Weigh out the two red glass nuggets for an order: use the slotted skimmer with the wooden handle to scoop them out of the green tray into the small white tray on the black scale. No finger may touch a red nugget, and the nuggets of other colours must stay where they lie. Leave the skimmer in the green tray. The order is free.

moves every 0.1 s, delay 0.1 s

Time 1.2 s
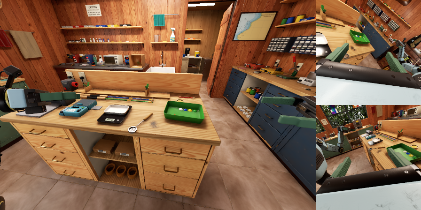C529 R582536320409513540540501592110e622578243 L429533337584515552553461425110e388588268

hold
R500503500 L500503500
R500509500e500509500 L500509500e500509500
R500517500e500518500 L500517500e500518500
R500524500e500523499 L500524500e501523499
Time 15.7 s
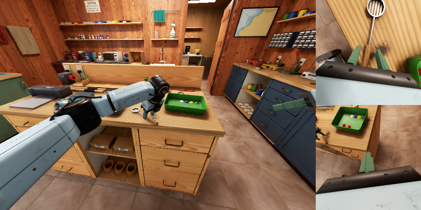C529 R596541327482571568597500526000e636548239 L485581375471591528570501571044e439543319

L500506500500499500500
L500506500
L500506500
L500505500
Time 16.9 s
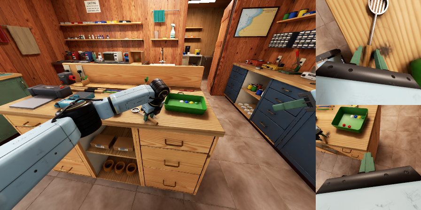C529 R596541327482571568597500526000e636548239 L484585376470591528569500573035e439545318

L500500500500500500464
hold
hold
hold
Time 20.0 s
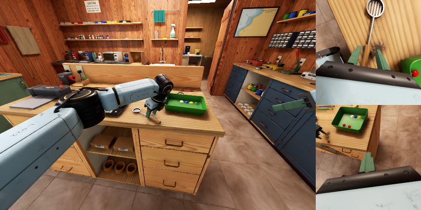C529 R596541327482571568597500526000e636548239 L488581378469591526565500576043e444535319

L500505500500499500492
L499505500
L499506500
L500506500
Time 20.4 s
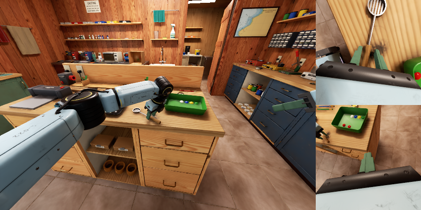C529 R596541327482571568597500526000e636548239 L488583378468591526564500577035e445537319

L500506500
L500506500
L500506500
L500500500
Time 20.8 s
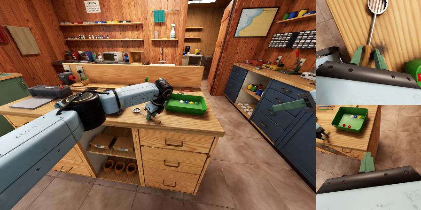C529 R596541327482571568597500526000e636548239 L488585378469591526564500577035e444538319

hold
hold
hold
hold
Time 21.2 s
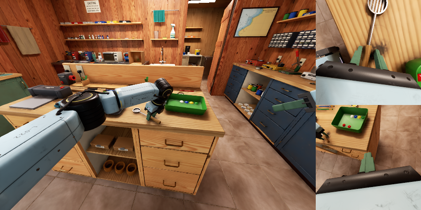C529 R596541327482571568597500526000e636548239 L488585378469591526564500577035e444538319

hold
L500500500500500500464
hold
hold
hold
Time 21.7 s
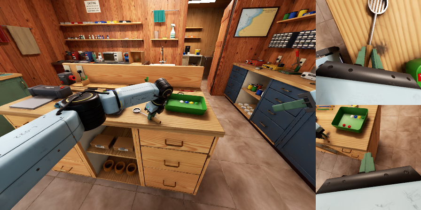C529 R596541327482571568597500526000e636548239 L488585378469591526564500577017e444538319

hold
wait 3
L500490500
L501479500
L504470500500500499500
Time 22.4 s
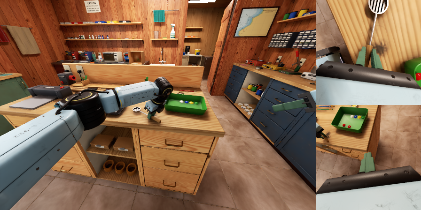C529 R596541327482571568597500526000e636548239 L488582378468591526564500577016e444537319

L507465501500500498500
L511463501500501497500
L516466500500501496500
L516472501500501496500
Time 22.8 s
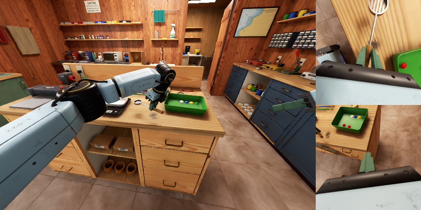C529 R596541327482571568597500526000e636548239 L491567378472592526564498576016e447530319

L513480501500501497500
L507489500500500498500
L503496500
hold
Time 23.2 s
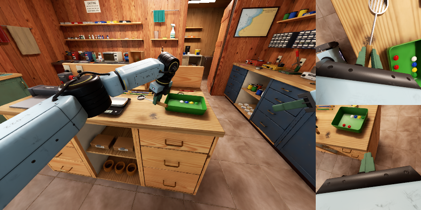C529 R596541327482571568597500526000e636548239 L496560378476594526565496576016e451525318

hold
hold
L506496500500501495500
L513492501500502491500
L519488501499502486500
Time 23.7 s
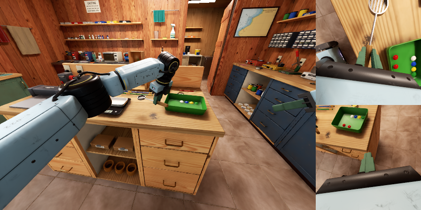C529 R596541327482571568597500526000e636548239 L498559378481595526565492575016e451524318

R500500501 L523485501499503483500
R497502508 L524484502499503482500
R493505517 L523485502499503482500
R489508526 L522486502499503481500
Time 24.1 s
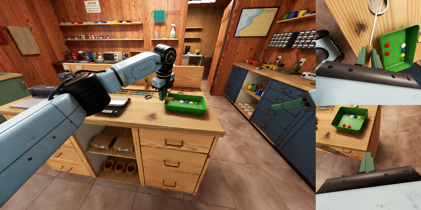C529 R595542330482571568597500526000e635550243 L508553378506597525565477573016e450524318

R487510532 L521486503500503481500
R486510535 L520486503500504482500
R487510535 L519487503499504482500
R486510535 L518488503499503481500
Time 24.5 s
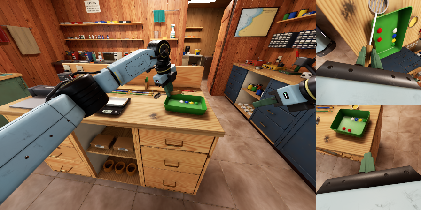C529 R590546342481571568597500526000e630553254 L516548379530592523561462569016e448525318

R486510535 L517489503499503481500
R486510535 L517490503499503482500
R487511534 L516491504499503482500
R487511534 L515493504499503482500
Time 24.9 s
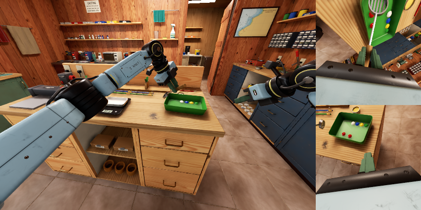C529 R583551359481571568597500526000e620556269 L525543381559579518551446567016e446531319

R486510534 L512495503499503481500
R486512534500499500500 L510498503499503481500
R487514534 L507501503499503482500
R488516532 L503506501499503482500
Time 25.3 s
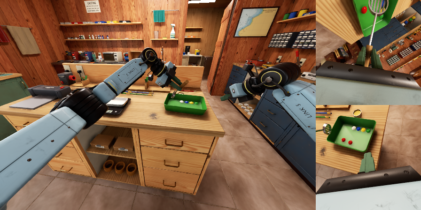C529 R578555372481571568596500527000e613556277 L530541382577562514540436565016e445537319

R489518529 L500512500500503482500
R490519526 L497519500500503483500
R492519522 L497524500499502486500
R495516516 L498521499499502490500
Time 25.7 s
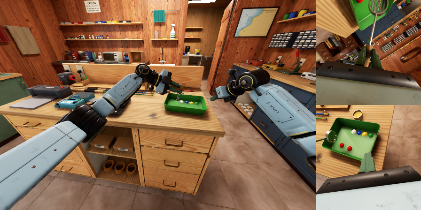C529 R573563385481571568596500527000e604556284 L530546382591540509525427564016e441551317

R497514511 L499515499500501494500
R499511506 L500507499
R500508504
hold
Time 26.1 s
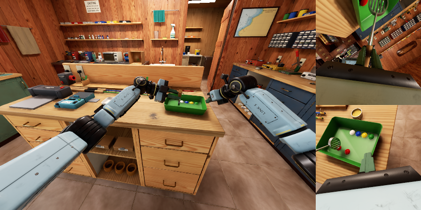C529 R571570391481571568596500527000e600558287 L530553382595530507519426564016e440558315

L500500500
hold
hold
R501506500 L502503496500501499500
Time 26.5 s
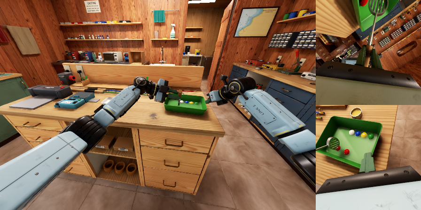C529 R571570391481571568596500527000e600558287 L530553382595530507519426564016e441558315

R501513500 L503507493500501498500
R501515500 L503510495
R501511499 L501511498
R500507499 L500510499
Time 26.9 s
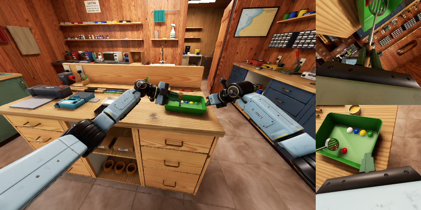C529 R571575391481571568596500527000e600560286 L531557380596529506518425564016e440561314

L498509500
L491506503
L482502505
L475501507
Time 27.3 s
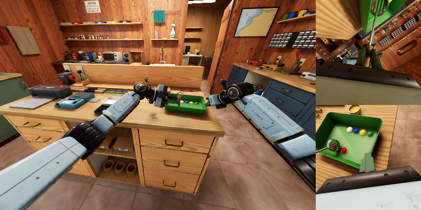C529 R571575391481570568596500527000e600561285 L528560381596528506518425564016e439563314

L472500507
L477500506
L484500504
L490500503
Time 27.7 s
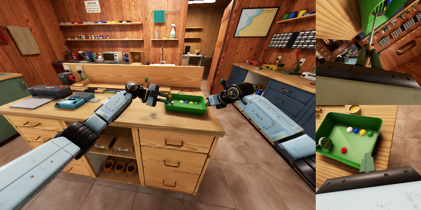C529 R571575391481570568596500527000e601561285 L518560383596528506518425564016e434563314

L492500503
L494500503
L496499502
L497497502
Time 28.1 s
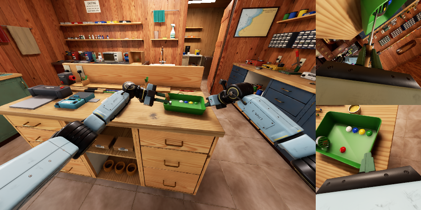C529 R571576391481570568596500527000e601561285 L515560384596528505518426564016e432562314

L497494502
L496493502
L496494502
L496499501
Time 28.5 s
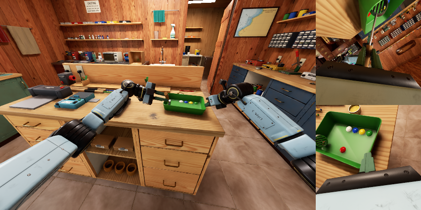C529 R571576391481570568596500527000e601561285 L513557384596529506518426564016e431561314

L495505502
L493508502
L493507502
L493504502
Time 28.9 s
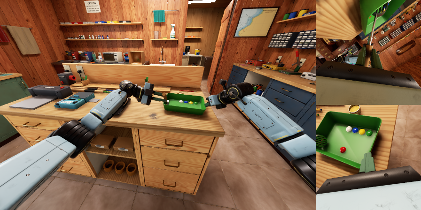C529 R571576391481570568596500527000e601561285 L511559385596529506518426564016e430561314

L495501501
L497497501
L498495501
L498493502
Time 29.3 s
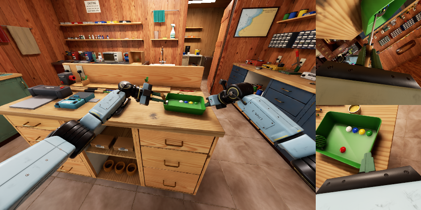C529 R571576391481570568596500527000e600561285 L509558385596528505518426564016e429561314

L498494502
L498499501
L498504501
L497506501
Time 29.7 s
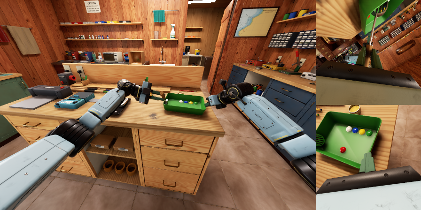C529 R571576391481570568596500527000e600561285 L508557385596528506518426564016e429560314

L499505500500500501500
L505504499502500506500
L512502498503500513500e506490504
L516500496504500517500
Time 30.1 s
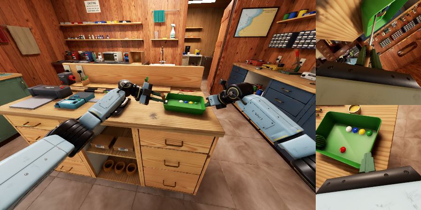C529 R571576391481570568596500527000e601561285 L510559385592538507525426563016e430559314

L518500496504501518500
L518500495504501518500
L519499495504501518500
L520497495504501517500
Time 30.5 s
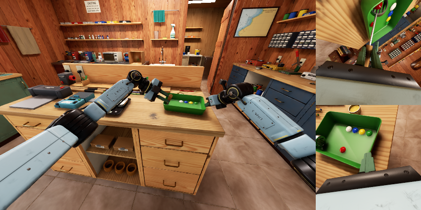C529 R571576391481570568596500527000e600561285 L517559383581558510543431559016e433552317

L520496495504500517500
L521495495505500518500
L521494495505501518500
L520494496504501518500
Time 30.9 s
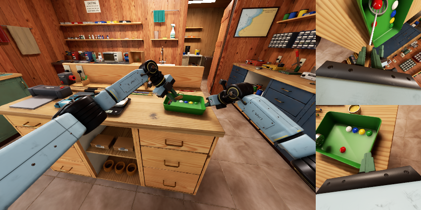C529 R571576391481570568596500527000e601561285 L526557381563577514560441554016e443541319

L517495496504500516500
L511497498503500510500
L503499500
hold
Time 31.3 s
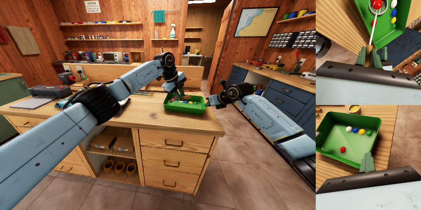C529 R571576391481570568596500527000e600561285 L531556380546587518570452552016e457531317

hold
L502497500501500502500
L503494500501499505500
L500492500502499507500
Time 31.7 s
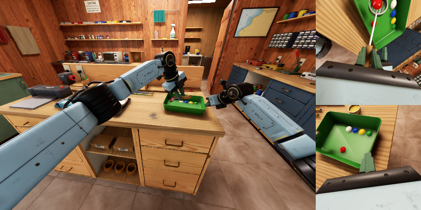C529 R571576391481570568596500527000e601561285 L531555380545587519571452552016e458530317

L493492502502499507500
L480493506
L468495508501500501500
L459497509500499499500
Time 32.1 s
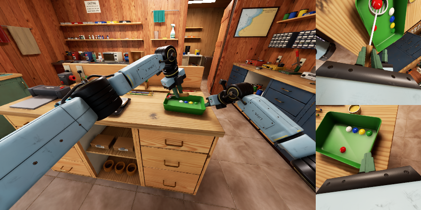C529 R571576391481570568596500527000e600561285 L523551382538590521574457552016e455527317

L457498508499498498500
L456499507499498498500
L454500506500497498500
L452500506500497497500
